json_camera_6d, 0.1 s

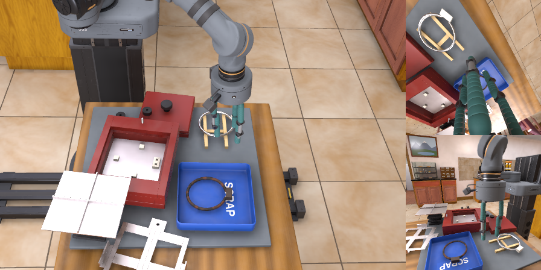R 73 -10 1265, 2 69 72, 100 -7 4, 52. Base. Camera 1895, 5 -68 -73
{"arm": {"position": [0.073, -0.010, 1.265], "rotation": [-0.084, -0.719, 0.690, 0.996, -0.074, 0.045], "gripper": 0.052}, "base": [0.000, 0.000, 0.000]}

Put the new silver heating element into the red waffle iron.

{"arm": {"position": [0.080, -0.052, 1.299], "rotation": [-0.145, -0.717, 0.681, 0.989, -0.100, 0.106], "gripper": 0.052}, "base": [0.000, 0.000, 0.000]}
